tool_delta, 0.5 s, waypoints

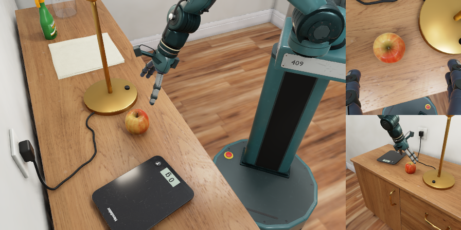R -71 552 687, -43 90 -8, -21 -1 98, 106, tips 0 -64 122, 10 63 123, -10 63 123. Camera 1492, 0 70 72, 100 0 0

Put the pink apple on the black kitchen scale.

R497470516501500500500t500500500i500499500m500499500
